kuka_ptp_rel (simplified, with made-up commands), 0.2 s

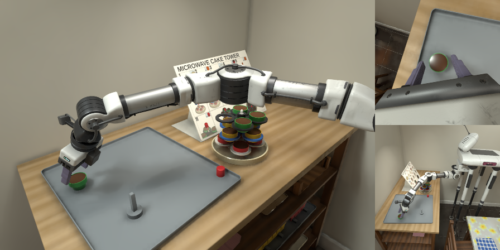R joints -15 94 -98 58 -105 64 47, 821 509 60, 43 24 -87, 51 -86 1, 66. Torso joints 632. Base. Camera 179 615 482, 69 -56 -46, -65 -76 -4

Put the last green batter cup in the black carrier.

PTP_REL {A1 -0.01, A2 -0.91, A3 -0.61, A4 0.10, A5 -0.84, A6 -1.06, A7 0.66}
